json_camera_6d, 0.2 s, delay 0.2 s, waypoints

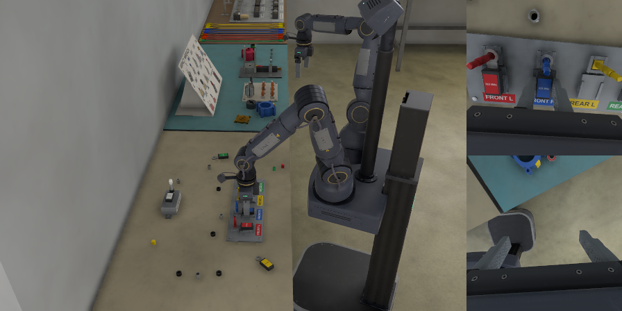R 318 -394 2200, 3 82 57, 43 -52 74, 110. L 49 194 1736, 3 82 57, 8 -57 82, 25. Base. Camera 1177, -3 -82 -57
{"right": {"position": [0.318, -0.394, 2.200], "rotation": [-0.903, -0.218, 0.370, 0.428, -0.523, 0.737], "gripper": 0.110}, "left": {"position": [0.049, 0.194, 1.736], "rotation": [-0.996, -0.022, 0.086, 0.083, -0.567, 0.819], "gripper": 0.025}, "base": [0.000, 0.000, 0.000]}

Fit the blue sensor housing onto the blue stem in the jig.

{"right": {"position": [0.318, -0.394, 2.200], "rotation": [-0.903, -0.219, 0.369, 0.428, -0.523, 0.737], "gripper": 0.110}, "left": {"position": [0.049, 0.195, 1.736], "rotation": [-0.996, -0.023, 0.084, 0.083, -0.567, 0.820], "gripper": 0.036}, "base": [0.000, 0.000, 0.000]}
